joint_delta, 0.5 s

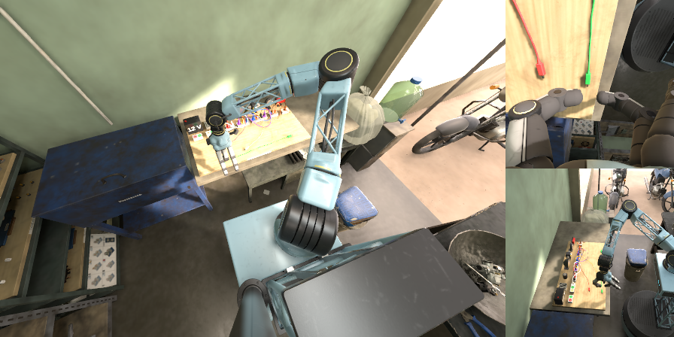R joints 41 69 78 123 104 -66 68, 569 160 94, -2 7 -100, -99 -15 1, 20, tips 0 -23 158, 30 124 157, 0 21 160, -30 125 157. Torso joints 557. Camera 4 181 853, 49 -17 -86, -33 -94 0

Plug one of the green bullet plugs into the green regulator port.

R554557506501504556450501t500500500i500500500m500500500r500500500
